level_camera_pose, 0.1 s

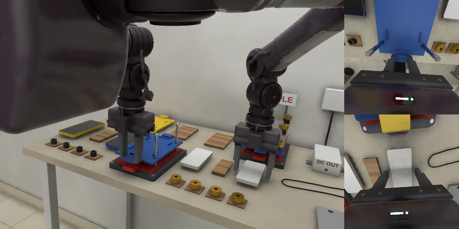R 234 330 661, 0 100 0, 89 0 -46, 74. L -89 302 640, 0 100 0, 89 0 -47, 33. Base. Camera 354, 2 28 96, 100 -6 0
R559583415500600500589500454074 L478575410500600500589500453033 B500500500

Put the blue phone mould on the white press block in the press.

R559583415500600500589500454034 L478576410500600500589500453044
